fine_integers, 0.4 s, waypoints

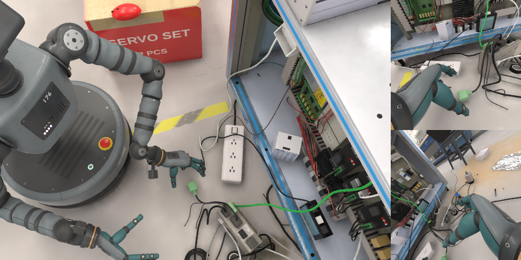R 443 -152 257, 55 75 -37, 77 -63 -12, 96, tips 15 -12 123, 21 106 124, 4 106 125, -13 107 122, -28 104 102. L 446 86 102, 42 -26 -87, -65 -76 -9, 96, tips 15 9 124, 23 -100 125, 6 -103 125, -10 -40 67, -21 -39 60. Camera 636 -143 1253, -20 33 -92, 89 45 -4
44323,-15191,25750,-20351,-8719,-12956,9600,1492,-1201,12307,2112,10562,12425,394,10631,12533,-1256,10666,12163,-2816,10434,10224,44574,8558,10164,27536,-10558,7600,9600,1514,936,12378,2316,-10036,12530,593,-10335,12530,-968,-3964,6662,-2083,-3862,6016

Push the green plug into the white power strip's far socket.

44328,-15161,25772,-20344,-8725,-12974,9600,1492,-1200,12307,2112,10562,12425,393,10631,12533,-1256,10666,12164,-2816,10434,10224,45269,8226,5528,27534,-10572,7600,5864,1524,-1060,12435,2368,-8000,12558,590,-8280,12529,-978,-3975,6624,-2059,-3861,6015
